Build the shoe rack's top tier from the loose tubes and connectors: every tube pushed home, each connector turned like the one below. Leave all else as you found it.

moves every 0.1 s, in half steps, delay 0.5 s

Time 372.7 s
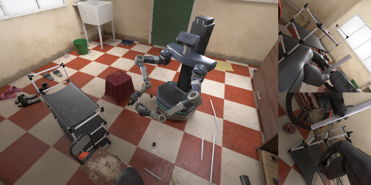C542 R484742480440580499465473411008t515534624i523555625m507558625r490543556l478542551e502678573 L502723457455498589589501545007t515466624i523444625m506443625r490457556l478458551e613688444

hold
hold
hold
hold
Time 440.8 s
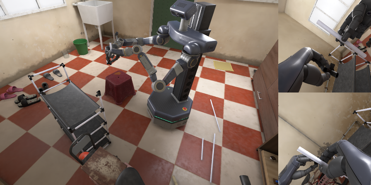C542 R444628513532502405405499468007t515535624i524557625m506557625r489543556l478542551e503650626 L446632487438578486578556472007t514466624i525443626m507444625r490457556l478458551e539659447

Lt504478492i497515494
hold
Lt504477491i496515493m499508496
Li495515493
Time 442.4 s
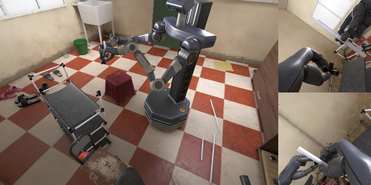C542 R436621501536502407407500464007t515535624i524557625m506557625r489543556l478542551e488642613 L439625474439578483579556475007t516465624i523442626m506445625r490457556l478458551e534652437

B559514535
B558513534
R504496500501500502500 B556512533
R503498501 Lt500477491 B553512532
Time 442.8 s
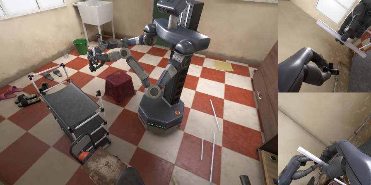C542 R422621475545502410410499455007t515535624i524557625m506557625r489543556l478542551e463642590 L427625448441578478581557482007t517465624i522441626m505445625r490457556l478458551e524652419

B549511529
B544509526
B537508522
B530506518
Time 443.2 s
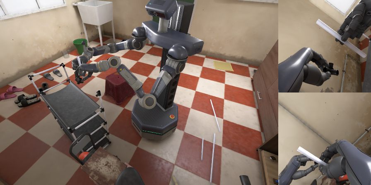C542 R408621441554502416416500446007t515535624i524557625m506557625r489543556l478542551e436642561 L415625416444578472582556491007t516465624i522441626m505445625r490457556l478458551e516652397

R503496503500500500500 B523505514
B516503509
Lt500477491 B508501504
hold
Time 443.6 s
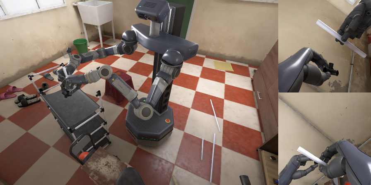C542 R398621408562503422422499438007t515535624i524557625m506557625r489543556l478542551e416642534 L408625383447578466583556500007t516465624i522441626m505445625r490457556l478458551e510652378

hold
hold
hold
R495540489 L492538492
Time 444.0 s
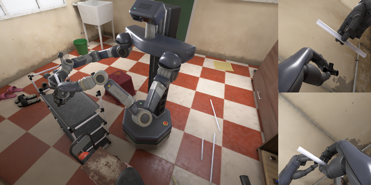C542 R395621393566503425425499434007t515535624i524557625m506557625r489543556l478542551e407642520 L406625369448578464582557503007t515465624i522441626m505444625r490457556l478458551e508652368

R491580480 L482574488
R491598473e524566464 L478590483
R490596476e524556464 L480588484
R491594478e526552463 L481588486
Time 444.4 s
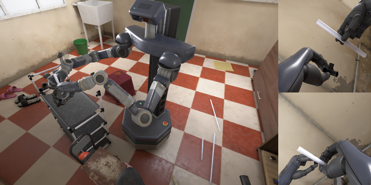C542 R395621394566503425425499434007t515535624i524557625m506557625r489543556l478542551e407642520 L406624369448577464582557503007t514465624i522442626m505444625r490457556l478458551e508652368

R490594476 L479588487
R490596476 L478588485
R490594476 L478588485
R490594476e519526453 L479586487
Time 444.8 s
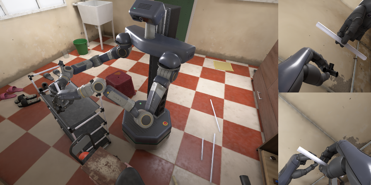C542 R393635390566502425425500434007t515535624i524557625m506557625r489543556l478542551e410652515 L402638367448578464583556503007t513465624i522442626m505444625r490457556l478458551e511659371

R491588478 L482580488
R494554487 L490550491
hold
L503498501
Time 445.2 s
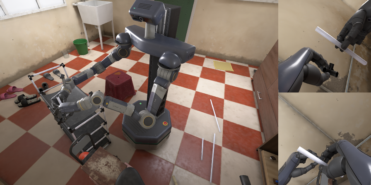C542 R390656384566502425425499434007t515535624i524557625m506557625r489543556l478542551e417663506 L397657364448578464583556503007t513465624i522442626m505444625r490457556l478458551e515667376

hold
hold
hold
L503496501
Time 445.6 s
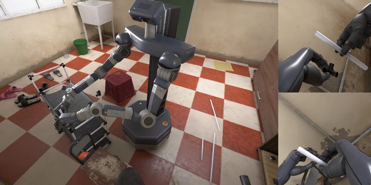C542 R388674380566502425425499434007t515535624i524557625m506557625r489543556l478542551e421668497 L393674361448578464583556503007t513465624i522442626m505444625r490457556l478458551e516670380

L501494502
hold
hold
hold
R501512502502500499500
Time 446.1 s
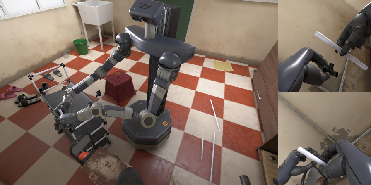C542 R388674380566503425425499434007t515535624i524557625m506557625r489543556l478542551e421668497 L393674361448578464582557503007t513465624i522442626m505444625r490457556l478458551e516670380

R499526503504500498500
R498532501
R500530500502500499500
R503522501
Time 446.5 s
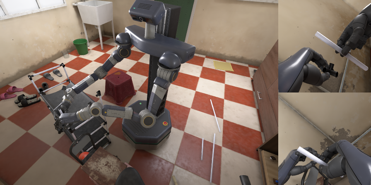C542 R388674380566503425425499434007t515535624i524557625m506557625r489543556l478542551e421668497 L393673361448578464582557503007t513465624i522442626m505444625r490457556l478458551e516670380

R501514502
hold
hold
R503498501
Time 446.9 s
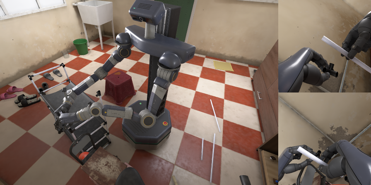C542 R387680380566503425425501434007t515535624i524557625m506557625r489543556l478542551e421669496 L393673361448578464582557503007t513465624i522442626m505444625r490457556l478458551e516670380

hold
hold
hold
R502500499
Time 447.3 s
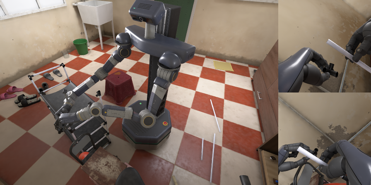C542 R387683380566503425425502434007t515535624i524557625m506557625r489543556l478542551e422669495 L393673361448578464582557503007t513465624i522442626m505444625r490457556l478458551e516670380

R502502499
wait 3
R503500501
hold
R503502501
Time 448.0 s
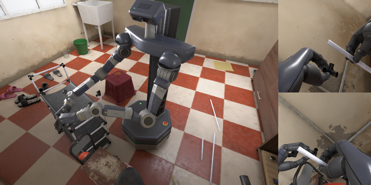C542 R387683380566503425425502434007t515535624i524557625m506557625r489543556l478542551e422669495 L393673361448578464582557503007t513465624i522442626m505444625r490457556l478458551e516670380

R503504501
R502504499e505504491
R502502499e505504491
R503504501
R501504502
hold
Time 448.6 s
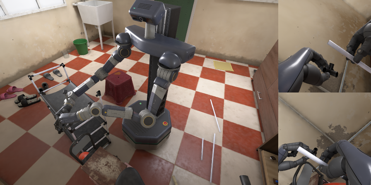C542 R387684380566504425425502434007t515535624i524557625m506557625r489543556l478542551e422670494 L393673361448578464582557503007t513465624i522442626m505444625r490457556l478458551e516670380

R502502499
hold
hold
hold
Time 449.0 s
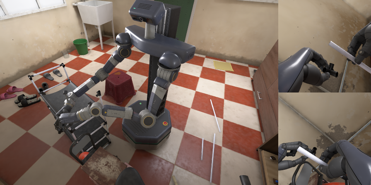C542 R387685380566503425425502434007t515535624i524557625m506557625r489543556l478542551e423670493 L393673361448578464582557503007t513465624i522442626m505444625r490457556l478458551e516670380

hold
R501504502
R501506502
R503506501
R503506501t501519493i497489496
R501508502
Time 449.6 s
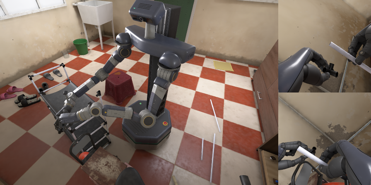C542 R387685380566503425425502434007t516535624i524557625m506557625r489543556l478542551e423670493 L393673361448578464582557503007t513465624i522442626m505444625r490457556l478458551e516670380

R501510502
R503510501
R503510501 Lt503478491i499517492m500510495
R501512502
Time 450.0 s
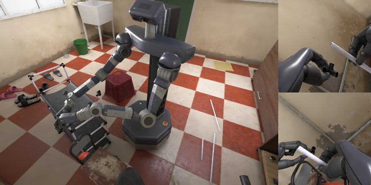C542 R387686380566503425425501434007t516535624i524557625m506557625r489543556l478542551e423670493 L393673361448578464582557503007t513465624i522442626m505444625r490457556l478458551e516670380

R501514502
R503514501 Lt504477491i497513494
hold
hold
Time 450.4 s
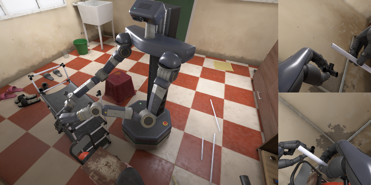C542 R387687380566503425425501434007t516535624i523557625m506557625r489543556l478542551e424671492 L393673361448578464582557503007t513465624i522442626m505444625r490457556l478458551e516670380

R501498502
hold
Lt506477491i496512495
hold
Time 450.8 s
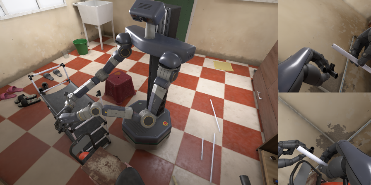C542 R387687380566503425425501434007t516535624i523557625m506557625r489543556l478542551e424671492 L393673361448578464582557503006t512465624i525445624m505444625r490457556l478458551e516670380

Rt500519493i499490496
hold
L500486500503502497500i497514494
L499458503511504485500
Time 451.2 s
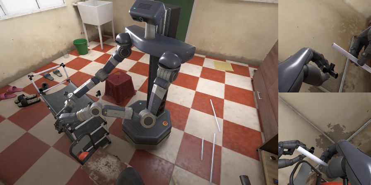C542 R387687380566503425425501434007t516535624i523557625m506557625r489543556l478542551e424671492 L393673361448578464582556503006t512465624i525445624m505444625r490457556l478458551e516670380

L496432506516508476500
L493424509519510472500
L493432514521510472500
L492442523521510472500t506477491
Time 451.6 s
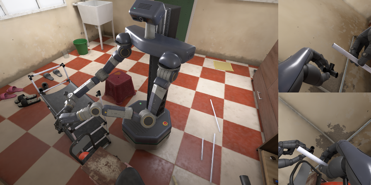C542 R387687380566503425425502434007t516535624i524557625m506557625r489543556l478542551e424671492 L393673361448578464583556503006t514465624i524443625m505444625r490457556l478458551e516670380

R503500501 L492454532519508472500
L489468541518508475500
L488480549518508475500
L487490551518508475500
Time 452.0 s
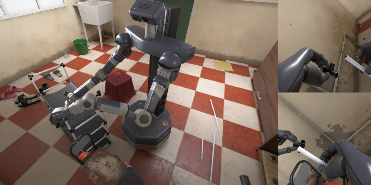C542 R387687380566503425425502434007t516535624i524557625m506557625r489543556l478542551e424671492 L392660363461589477591540504006t514465624i524444625m505444625r490457556l478458551e509658372

Rt499518493 L489498546514508481500
L496512526507504491500
L501518506
hold
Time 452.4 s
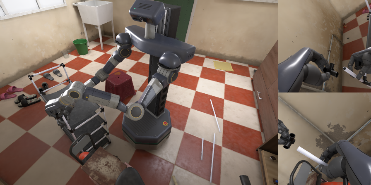C542 R387687380566503425425502434007t516535624i524557625m506557625r489543556l478542551e424671492 L390652371480598493598521502006t515465624i524444625m505445625r490457556l478458551e497643371

Rt500520492i498490496
hold
hold
Ri498489496m499490495 L502504499499496498500
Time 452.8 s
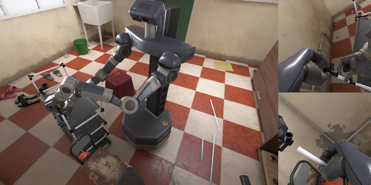C542 R387687380566503425425502434007t515535624i524557625m506557625r489543556l478542551e424671492 L389653379491600501600509499006t515465624i524444625m505445625r490457556l478458551e490636375

Rt500521492 L503510501497490497500
L503512503496488495500
Ri498489495 L503510503496490495500
hold
hold
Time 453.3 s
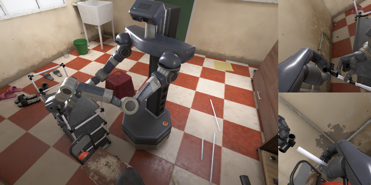C542 R387687380566503425425502434007t515535624i523557625m506557625r489543556l478542551e424671492 L389654379491600501600509499006t515465624i524444625m505445625r490457556l478458551e490637375

hold
Rt500522491i497488495m500489494 L503502501
Rt500523491 L502502504
Li496515493
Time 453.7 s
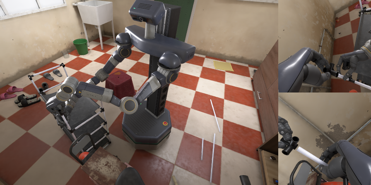C542 R387687380566503425425502434007t515535624i524557625m506557625r489543556l478542551e424671492 L389656379494600498600506507006t515465624i524444625m505445625r490457556l478458551e490637376

Rm499490495 L503500501
hold
hold
hold
L503500501
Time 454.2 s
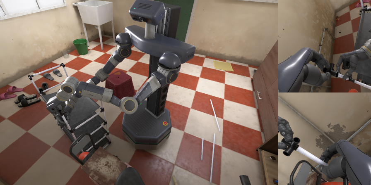C542 R387687380566503425425502434007t515535624i523557625m507557625r489543556l478542551e424671492 L389657379494600498600506507006t515465624i524444625m505445625r490457556l478458551e490637376

L503502501
L502504499
L502504499500502500500
L502504499
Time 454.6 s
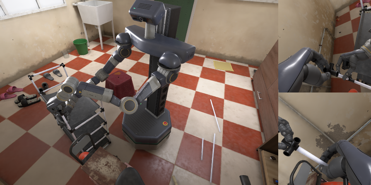C542 R387687380566503425425502434007t515535624i522557625m507557625r489543556l478542551e424671492 L389657379494600498600506507007t515465624i524443625m505445625r490457556l478458551e490637376

L502504499500502500500e500494496
Ri499489496 L502504499500502500500
L502504499500502500500
hold
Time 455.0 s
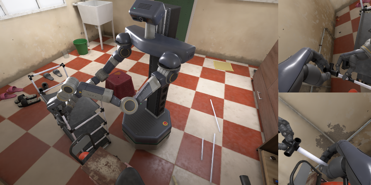C542 R387687380566503425425502434007t515535624i522557625m507557625r489543556l478542551e424671492 L389658379494600498600506507007t516465624i524443625m505445625r490457556l478458551e490638376

hold
L503502501
hold
Rt500522492 Lt503476491m500508496
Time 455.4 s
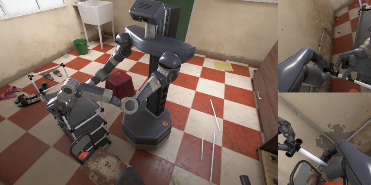C542 R387687380566503425425502434007t515535624i523557625m507557625r489543556l478542551e424671492 L389658379494600498600506505007t516465624i524443625m505445625r490457556l478458551e490637376

L502504499500502500500
L502506499
L502508499500502500500
R502498499t499521492i498490496m498491496 L503510501500502500500
Rt499520492 L503510501500502500500
L502510499500502500500
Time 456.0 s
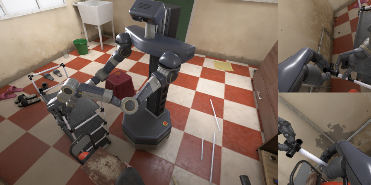C542 R387687380566503425425502434007t515535624i523557625m507557625r489543556l478542551e424671492 L389659379494600498600506505006t516466624i524443625m505445625r490457556l478458551e490637376

Rm500490495 L502512499502502499500
Rt500520492m500490495 L504512498502502499500
L503514501500504500500
L503514501
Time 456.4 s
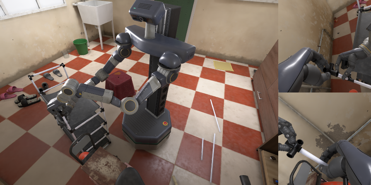C542 R387687380566503425425502434007t515535624i523557625m507557625r489543556l478542551e424671492 L389659379494600498600506503006t515466624i524443625m505445625r490457556l478458551e490638376

L502516499
L504516498501502497500
L504518498
L503518501499502498500
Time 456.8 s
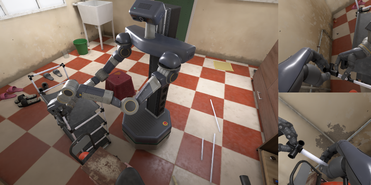C542 R387687380566503425425502434007t514535624i523557625m507557625r489543556l478542551e424671492 L389660379494600499600506502006t515466624i524443625m505445625r490457556l478458551e491638376

L503520501499502498500
hold
L504518498502502499500
Lt502476491m500507497
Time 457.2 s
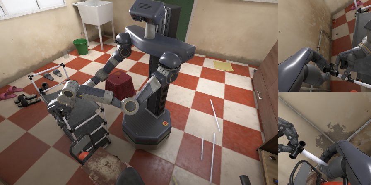C542 R387687380566503425425502434007t514535624i523557625m507557625r489543556l478542551e424671492 L389661379493600499600507500006t515466624i524443625m505445624r490457556l478458551e491639376

hold
Rt501521492
L504518500
L504520500
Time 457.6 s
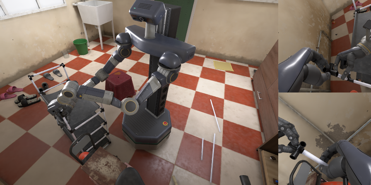C542 R387687380566504425425502434007t514535624i523557625m507557625r489543556l478542551e424671492 L389661379493600498600507498006t515466624i524443625m505445624r490457556l478458551e491639376

L504524500498498496500
L504526498
L504528498501498497500
L506528498t503474490i498512496m500510495
L506530499
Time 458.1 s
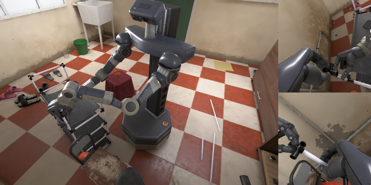C542 R387687380566504425425502434007t514535624i523557625m507557625r489543556l478542551e424671492 L389662379493600499600507498006t515465624i524443625m505445624r490457556l478458551e491639376

hold
R500500500 L502500499500500500500
L504500498499500498500
hold
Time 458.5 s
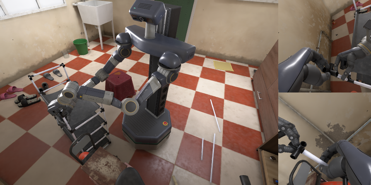C542 R387688380566504425425502434007t514535624i523557625m507557625r489543556l478542551e424671492 L388662379492600499600507499006t515466624i523444625m505445624r490457556l478458551e491639376

hold
hold
hold
L504500500501500497500
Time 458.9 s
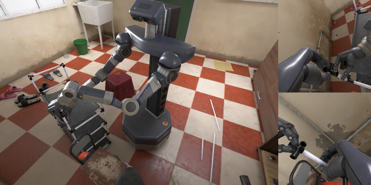C542 R387688380566503425425502434007t514535624i523557625m507557625r489543556l478542551e424671492 L388662379492600499600508499006t515465624i525442625m505445625r490457556l478458551e491640376

L504496500t502477490m500510495
L503496501499500498500
Lt501484494i497510496m500507496
Li497509497
Lt501484495m500506497
